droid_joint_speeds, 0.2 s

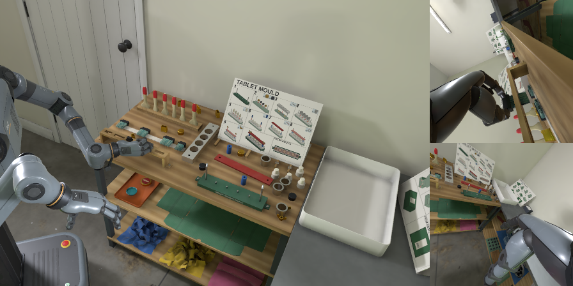R joints -28 66 67 130 89 -96 13, 355 -492 336, 0 0 -100, 100 0 0, 96, tips 17 -13 122, 29 106 123, 6 107 125, -18 107 121. L joints 36 33 -75 96 -48 -78 32, 594 66 92, 73 65 -19, -68 70 -22, 11, tips 17 -26 124, 25 -63 125, 6 -45 63, -14 -43 56. Torso joints 626. Base. Camera 414 -1166 1161, 28 71 -65, 95 -32 7

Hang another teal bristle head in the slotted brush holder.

[0.00, 0.00, 0.00, 0.00, 0.00, 0.00, 0.00, 0.00, 0.000, 0.000, 0.000, 0.000, 0.000, 0.000, 0.000, 0.000, 0.000, 0.000, 0.000, 0.000, -0.03, -0.04, -0.03, -0.12, -0.06, 0.03, 0.09, 1.00, 0.000, 0.000, 0.000, 0.000, 0.000, 0.000, 0.000, 0.000, 0.000, 0.000, 0.000, 0.000, 0.000, 0.000, 0.000, 0.00]
